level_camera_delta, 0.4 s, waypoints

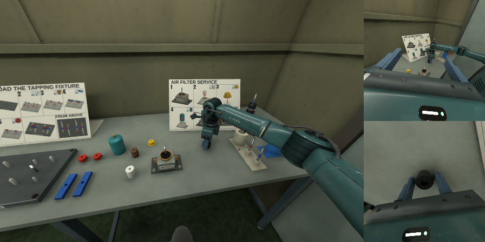R 125 428 451, 0 100 0, 36 0 93, 52. L -278 61 160, 67 7 74, 73 12 -68, 110. Base. Head 0 33. Camera 446, 0 54 84, 100 0 0

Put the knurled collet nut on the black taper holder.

R500496500500500500480 B500500500 E501497
